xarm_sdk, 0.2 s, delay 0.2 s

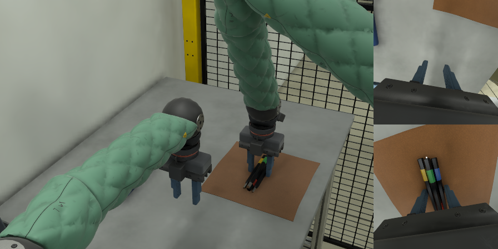R 530 -477 16, 0 0 -100, -100 8 0, 41. L 635 -219 98, 0 0 -100, -100 8 0, 40. Base. Camera 298 464 766, 37 -77 -53, -91 -41 -4
right.set_servo_cartesian([529.8, -477.0, 15.8, 179.7, -0.1, -94.8])
right.set_gripper_position(320)
left.set_servo_cartesian([635.4, -219.0, 98.4, -179.9, 0.1, -94.8])
left.set_gripper_position(307)
base.move(0.0, 0.0, 0.0)

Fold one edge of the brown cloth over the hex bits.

right.set_servo_cartesian([530.2, -477.5, 25.8, 179.7, -0.1, -94.8])
right.set_gripper_position(352)
left.set_servo_cartesian([635.6, -219.3, 98.2, -179.9, 0.1, -94.8])
base.move(0.0, -0.1, 0.0)
